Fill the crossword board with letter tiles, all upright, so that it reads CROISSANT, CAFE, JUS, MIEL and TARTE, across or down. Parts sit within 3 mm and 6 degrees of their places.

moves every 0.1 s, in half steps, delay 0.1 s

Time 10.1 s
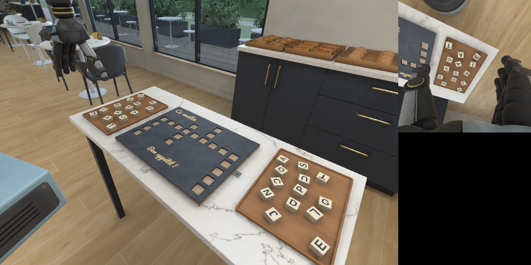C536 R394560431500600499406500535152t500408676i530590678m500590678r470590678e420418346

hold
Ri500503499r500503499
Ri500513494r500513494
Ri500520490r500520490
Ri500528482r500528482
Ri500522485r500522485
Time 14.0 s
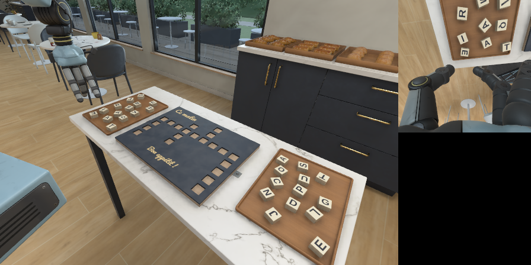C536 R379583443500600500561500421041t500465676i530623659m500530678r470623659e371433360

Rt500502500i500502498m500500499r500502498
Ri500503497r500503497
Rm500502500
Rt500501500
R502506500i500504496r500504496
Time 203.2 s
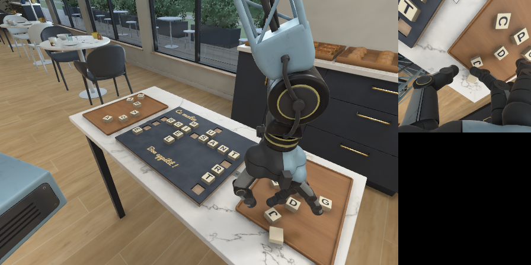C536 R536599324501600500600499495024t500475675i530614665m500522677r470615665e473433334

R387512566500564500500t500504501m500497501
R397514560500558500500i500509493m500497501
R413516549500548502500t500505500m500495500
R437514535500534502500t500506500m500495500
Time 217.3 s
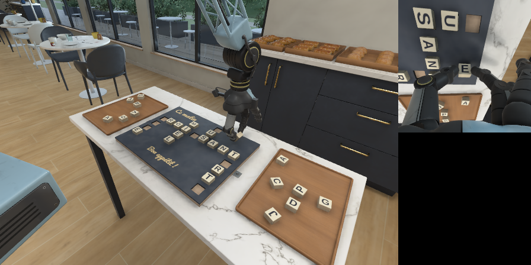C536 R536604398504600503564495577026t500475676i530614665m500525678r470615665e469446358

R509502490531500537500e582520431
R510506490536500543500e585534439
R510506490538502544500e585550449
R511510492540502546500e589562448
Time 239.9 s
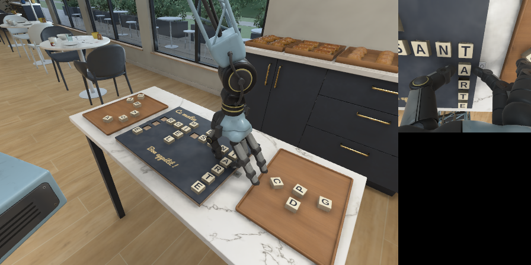C536 R524608368500600500575500433038t500467675i530615665m500529678r470619662e463441357

R513474494500492500500t500501500i500506495m500501500r500504497
R530470485500482500500i500508494r500505496
R546472474500470500500t500501500i500507495
R569480462500456500500i500505496r500503497
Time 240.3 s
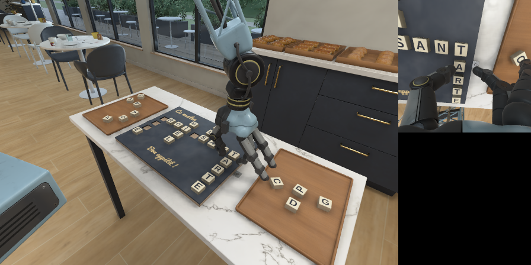C536 R528602366500600500581500441038t500468676i530621660m500529678r470622659e463438354

R585488453500446500500r500502498
R595500449498440502500i500501499r500503497e568520456
R595510447498440500500i500503497r500504496e572528457
R582518456500446500500e566528458
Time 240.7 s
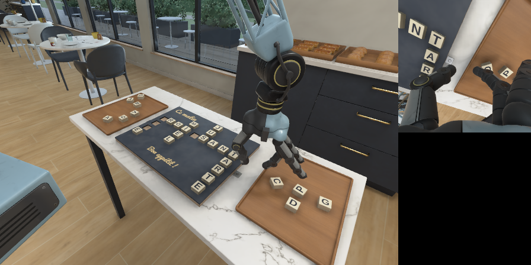C536 R546601356499600500598500478038t500468676i530622659m500530678r470622660e474440345

R567516462502458500500i500503497
R544514474500472500500r500503497
R526510485500482498500
R511504494
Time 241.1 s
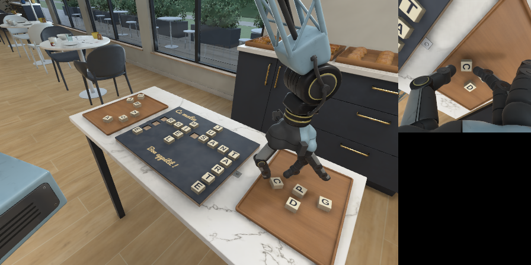C536 R559604349499600500600501507038t500468676i530622659m500530678r470621660e487445338

R504500499
Rr500503497
hold
hold
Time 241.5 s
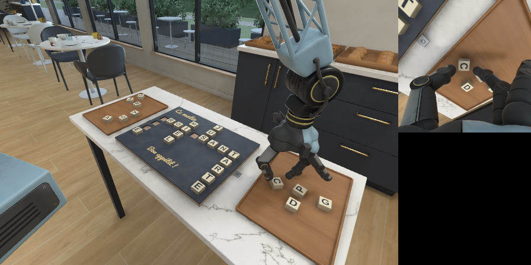C536 R560605349500600500600500509038t500468676i530622659m500530678r470620661e488446337

R500510500r500503497
R498522500
R498528500
R500522500t500502500i500502498m500498500r500506495
R500514500t500505500m500494500
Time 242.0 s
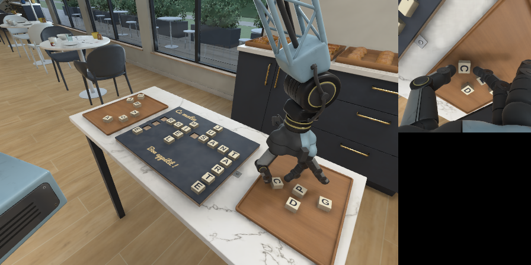C536 R560608349500600500600500508038t500468676i530622659m500530678r470619662e489448338

R500508500
Rt500505500i500503497m500494500r500503497
Rt500505500m500494500
Rt500501500m500498500
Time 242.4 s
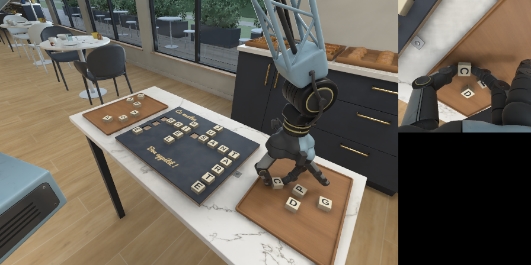C536 R560611349500600500600500508028t500473676i530621660m500524678r470623658e491450338

Rt500502499i500502498m500496498r500501499
Ri500501499r500499500
R500494500t500503499i500499500m500495498r500499501
R498484500
R494472503500498500500
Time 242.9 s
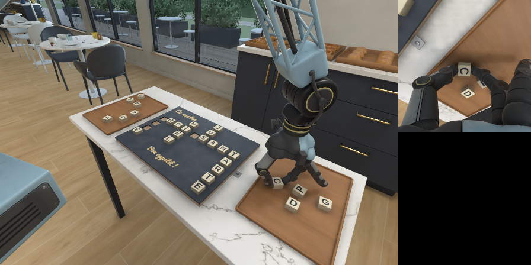C536 R560610349500600500600500508027t500473676i530619662m500523678r470618663e490449338

R488466510i500503498r500500499
R474462525500494500500
R456462542500490500500
R433470562500484500500r500496503
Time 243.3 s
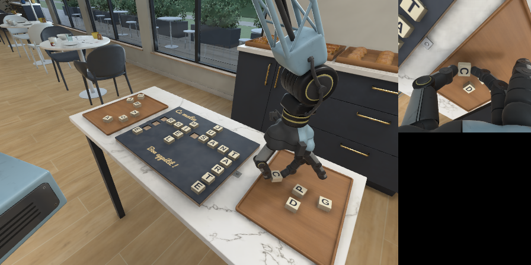C536 R557603351500600500599500510027t500473676i530616665m500523678r470618662e485444338

R420480576500482500500
R409490584498480502500
R403496587498478502500
R402500590500478500500
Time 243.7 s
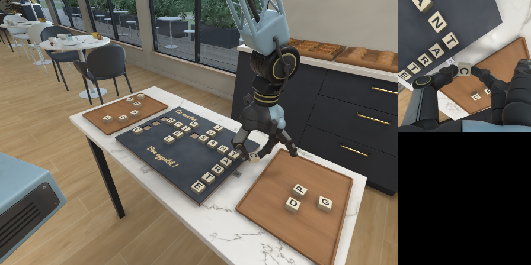C536 R541599366500600500597500523027t500473676i530617663m500523678r470615665e474438343

R402500592500478500500
R402500592500478502500
R402500592500478502500
R402500590500478502500
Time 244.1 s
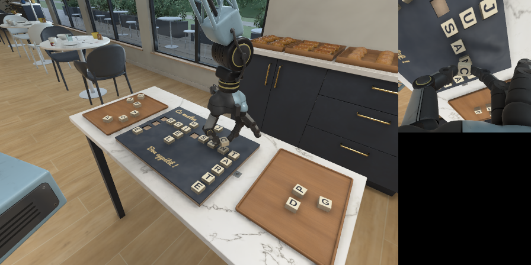C536 R520599385500600500592500539027t500473676i530617663m500523678r470614665e462435351

R400500590500478500500
R402500592500478500500
R404500591502478502500
R404502589502478502500
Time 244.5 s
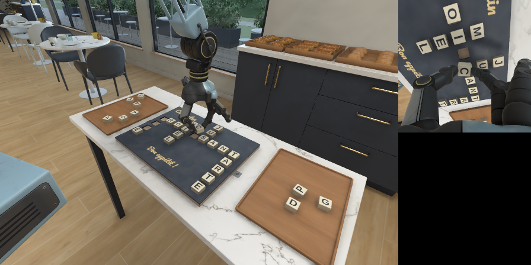C536 R498599405500600499584500554027t500473676i530617663m500523678r470614665e450435359

R404506589500478500500
R402510590500478500500
R407514585500480500500
R423514572502482500500
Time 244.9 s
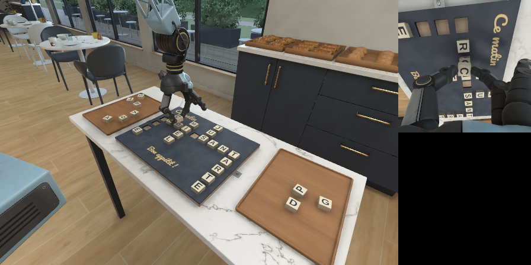C536 R477600424500600500574500567027t500473676i530617663m500523678r470614665e439438368

R437514557502486502500
R458512538502490502500
R475506522
R490504510500498500500
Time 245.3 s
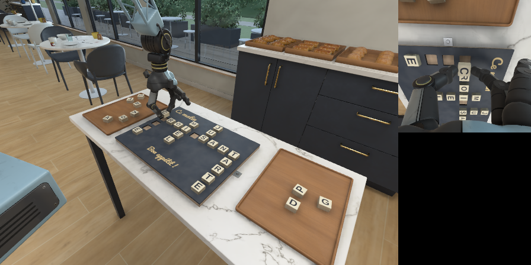C536 R463603436500600500567500574027t500473676i530617663m500523678r470614665e432441374

hold
hold
hold
hold
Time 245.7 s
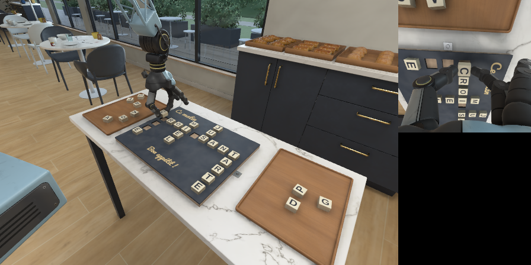C536 R462604438500600500566500575027t500473676i530617663m500523678r470614665e431442375

hold
R502508498
R502518498i500501499m500497500
R502522498t500501500m500499500
R502518500t500499500i500501500m500501500
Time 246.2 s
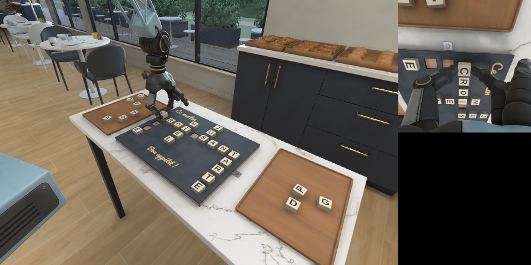C536 R462605437500600500566500575027t500473676i530617663m500523678r470614665e432443376

R500512500i500501499
R500508500t500498500
Rm500501500
Rt500497500m500503500
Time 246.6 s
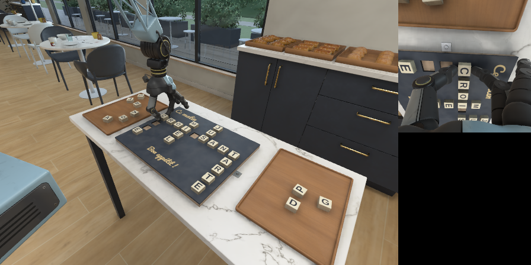C536 R462608437500600500566500575029t500472676i530617664m500524678r470614665e433445377

Rt500496500i500500501m500505500
Rt500498500m500505500
Rt500499500i500500501m500504500
R500496500m500503500
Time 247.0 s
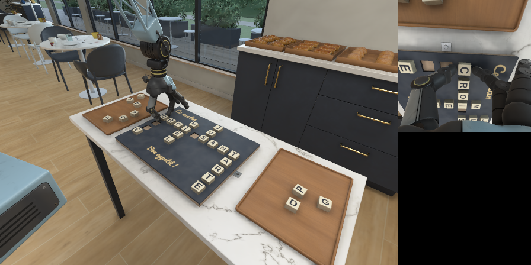C536 R462608437500600500566500575036t500469676i530618663m500528678r470614665e433445377

R500492500i500501499
R498484500500502500500i500505497m500501500r500504497
R493478505500504500500i500506495m500499500r500507495
R482472515500508500500i500505495r500508494
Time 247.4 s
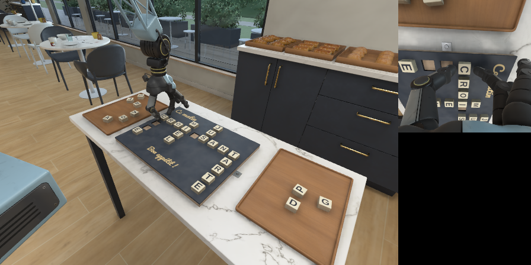C536 R462607437500600500567500575039t500469676i530618663m500531678r470615665e432444376

R469470530500514500500i500504496r500506495
R451474547500522500500i500505496r500504497
R433482560500530500500
R419490571500536500500
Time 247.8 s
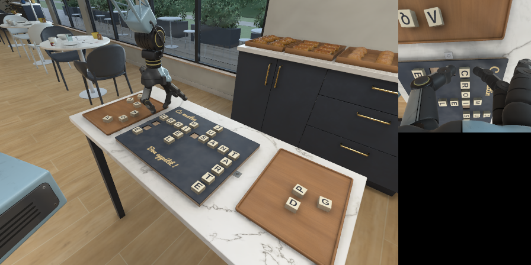C536 R456601443500600500574500567038t500469676i530619662m500529678r470623659e426442376

R414496577500538500500i500504496r500501499
R412500582500538500500
R410506582500540500500i500503497
R410508580502540500500i500504496
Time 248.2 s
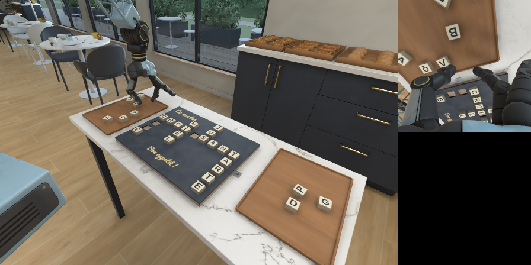C536 R438600459500600500590500544037t500469676i530622660m500529678r470623659e410448383

R414512577502538500500
R423514570502534500500i500503497
R435516558502528500500
R452512543502522500500
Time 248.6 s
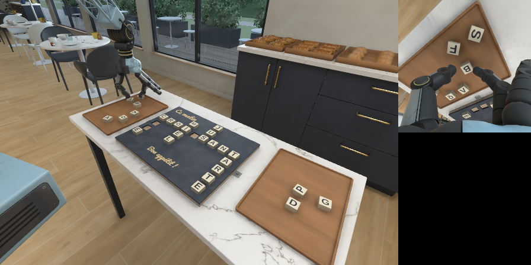C536 R420602475500600499599500517037t500469676i530621660m500529678r470623658e396459390

R470510527502514500500
R484506513i500503497
R495502505500502502500
hold
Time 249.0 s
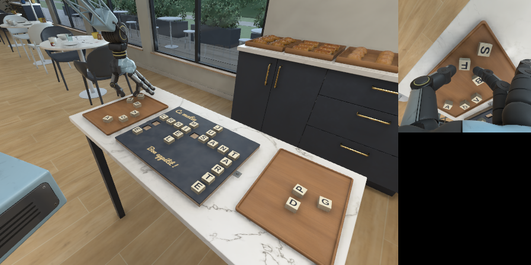C536 R412604482501600500600499506037t500469676i530620661m500529678r470623658e390464393

Ri500503497
hold
R502506498i500503497
R504518499500502500500i500506494
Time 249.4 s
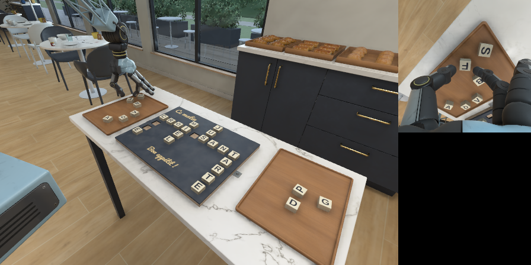C536 R412604482500600500600500505037t500469676i530618663m500529678r470623658e391465393

R504526499
R502526500500502500500
R500520498t500504500m500497500
R500512500t500505500m500495500
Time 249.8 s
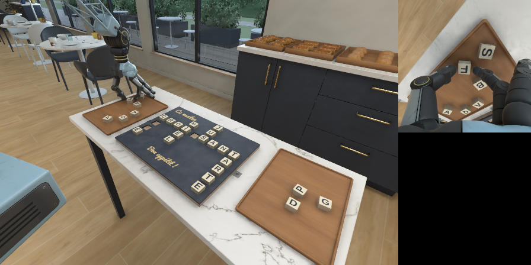C536 R412609482500600500600500504037t500469676i530619662m500529678r470623658e391467395

R500506500t500505500
Rt500505500m500495500
Rt500505500m500495500
Rt500501500m500499500
Rt500502499i500504496m500497499r500499500
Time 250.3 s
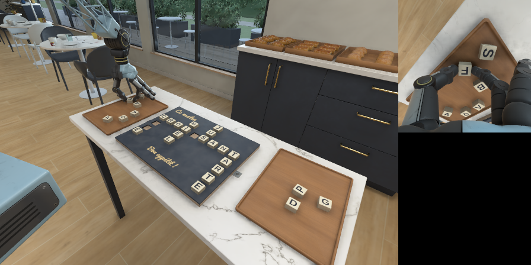C536 R412611482500600500600500504027t500474676i530619662m500525678r470623658e391468395

R502496500i500502498r500498502
R500488500t500504499i500501499m500495499r500498502
R502478498500498500500r500499500
R503468493500494500500
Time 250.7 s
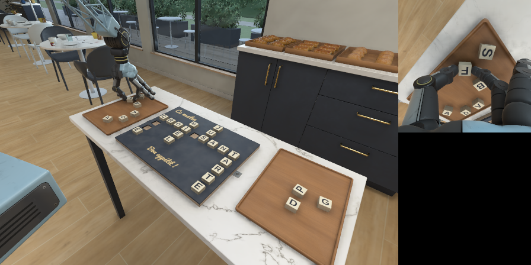C536 R412609482500600500600500504027t500474676i530616664m500524678r470620661e391468395

R509464484500484500500
R517460471500468500500i500503498r500496503
R527464455500452500500
R534474439500436500500
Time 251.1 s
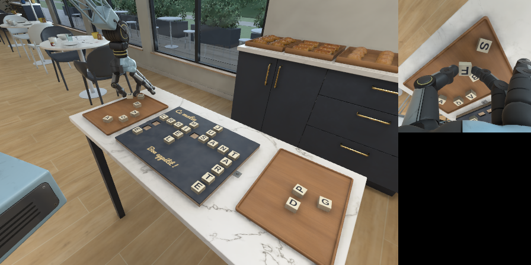C536 R414603479500600500599500517027t500475676i530616664m500525679r470618662e393460391

R541486428498422500500
R544492422498416500500
R545498419498414500500
R545500419498412498500
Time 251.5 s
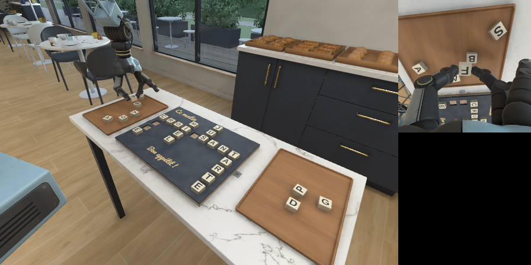C536 R424599462500600501570500571027t500475676i530619662m500525679r470615665e405448383

R543500420498412498500
R543500420498412500500
R545500419498412500500
R547504419498412500500
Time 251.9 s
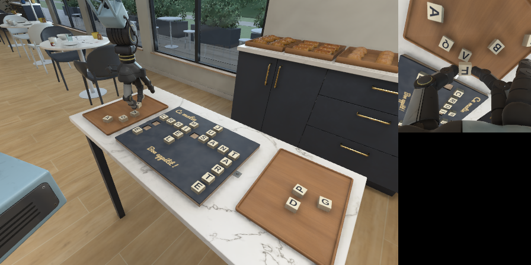C536 R433599445500600500511500599027t500475676i530619662m500525679r470615665e420440375

R543508420498414500500
R544512424498416500500
R539516431498424500500
R533516442498436500500
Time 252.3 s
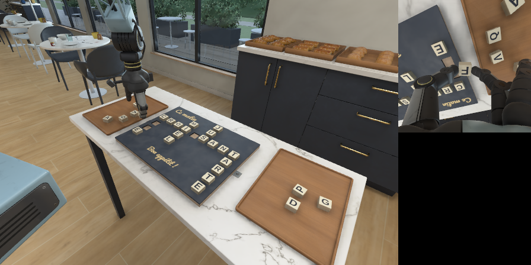C536 R443601428500600500450500586027t500475676i530619662m500525679r470615665e435435366

R523514458498454500500
R516510473500470500500
R510506486500484500500
R503502493
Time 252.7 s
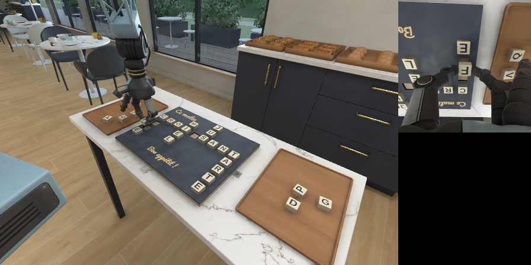C536 R447603420500600500425500567027t500475676i530619662m500525679r470615665e444434362

hold
hold
hold
R502510498
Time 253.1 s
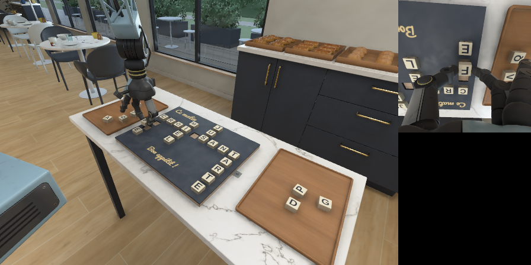C536 R447604420500600500425500566027t500475676i530619662m500525679r470615665e444435362

R502518498t500502500m500496499
R502522498t500501500m500499500
R500518500t500499500m500501500
R500512500
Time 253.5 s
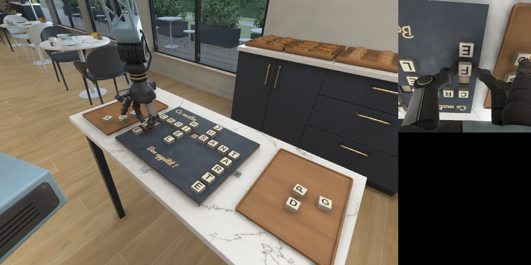C536 R448607420500600500425500566027t500474676i530619662m500525679r470615665e445436364

R500506500t500499500m500501500
Rt500498500m500501500
Rt500496500m500504500
Rt500493500i500502498m500506500r500503498
Rt500492500i500504497m500506500r500507495
